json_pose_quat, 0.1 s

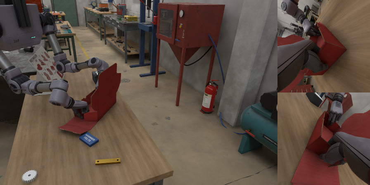R 555 -112 799, 13 11 -99, 13 98 13, 0, tips 15 39 124, 21 50 125, 5 53 125, -12 44 56, -25 30 70. L 557 132 817, 45 -5 -89, -5 100 -9, 8, tips 12 -32 125, 21 -55 125, 5 -56 124, -12 -43 55, -28 -40 50. Base. Camera 1231 -862 1447, -35 82 -45, 92 39 1
{"right": {"position": [0.555, -0.112, 0.799], "rotation": [0.064, 0.071, 0.994, 0.059], "gripper": 0.000, "thumb": [0.015, 0.039, 0.124], "index": [0.021, 0.050, 0.125], "middle": [0.005, 0.053, 0.125], "ring": [-0.012, 0.044, 0.056], "little": [-0.025, 0.030, 0.070]}, "left": {"position": [0.557, 0.132, 0.817], "rotation": [0.229, -0.035, 0.972, -0.036], "gripper": 0.008, "thumb": [0.012, -0.032, 0.125], "index": [0.021, -0.055, 0.125], "middle": [0.005, -0.056, 0.124], "ring": [-0.012, -0.043, 0.055], "little": [-0.028, -0.040, 0.050]}, "base": [0.000, 0.000, 0.000]}

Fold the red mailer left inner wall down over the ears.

{"right": {"position": [0.552, -0.108, 0.792], "rotation": [0.067, 0.049, 0.995, 0.060], "thumb": [0.020, 0.071, 0.109], "index": [0.020, 0.033, 0.118], "middle": [0.005, 0.037, 0.115], "ring": [-0.012, 0.043, 0.056], "little": [-0.025, 0.030, 0.071]}, "left": {"position": [0.555, 0.132, 0.816], "gripper": 0.012, "thumb": [0.012, -0.029, 0.124], "index": [0.021, -0.059, 0.125], "middle": [0.005, -0.060, 0.124], "ring": [-0.012, -0.044, 0.056]}}
